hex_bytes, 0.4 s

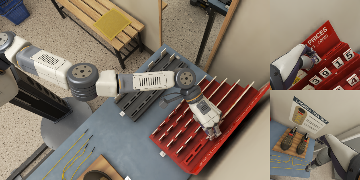R -480 484 -64, 0 100 0, 56 0 -83, 96, tips 15 -12 123, 21 106 124, 4 106 125, -13 107 122, -28 104 102. L 165 757 127, 22 92 -34, -53 40 75, 0, tips 20 -61 115, 23 -75 128, 4 -69 129, -9 -33 67, -20 -33 62. Base. Camera 990, -12 92 36, 99 13 0

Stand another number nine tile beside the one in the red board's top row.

800800800800800800000800800800800800800800800800800800800800800800800800800800800800E7B7E38BE8727E97B07F97FD7B7809800800800800800800800800800
